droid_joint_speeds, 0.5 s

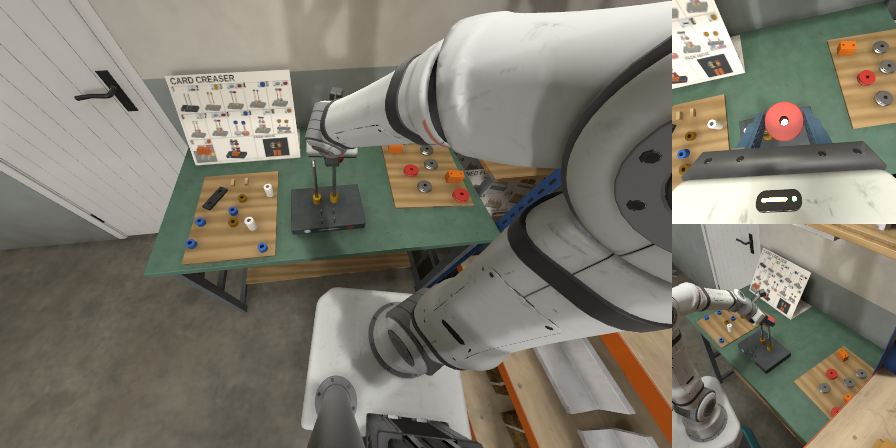R joints -37 -4 131 -50 28 -107, 466 205 237, 64 3 -77, 6 -100 0, 54. Torso joints 449. Base. Camera -8 156 646, 53 5 -85, 9 -100 0

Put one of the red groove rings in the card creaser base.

[0.00, 0.26, 0.20, -0.94, -0.22, 1.02, 0.60, 0.000, 0.000, 0.000, 0.000]
